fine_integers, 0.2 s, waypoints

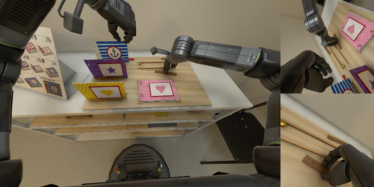R 568 -187 884, 0 0 -100, 97 -25 0, 12, tips 15 32 125, 24 59 126, 6 60 126, -10 40 66, -21 39 59. L 517 42 1095, 55 15 -82, -4 99 16, 9, tips 15 -35 124, 21 -59 126, 4 -59 125, -12 -60 122, -28 -62 109. Base. Head -3 47. Camera 142 -5 1269, 57 -4 -82, -5 -100 1
56759,-18688,88427,24802,19228,0,1193,1474,3245,12473,2358,5892,12582,647,5984,12597,-977,4031,6611,-2132,3914,5945,51720,4237,109510,179,25484,2222,946,1500,-3476,12423,2099,-5927,12563,411,-5918,12499,-1245,-5998,12173,-2777,-6187,10925,0,0,0,-541,8206

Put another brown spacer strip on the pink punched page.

56716,-18710,88257,24812,19225,-25,975,1453,3239,12454,2358,5288,12569,640,6011,12572,-1065,4022,6628,-2062,3915,5909,51704,4227,109522,182,25486,2228,969,1503,-3488,12411,2097,-5857,12491,411,-5906,12536,-1247,-5970,12177,-2771,-6183,10927,4,1,1,-540,8202
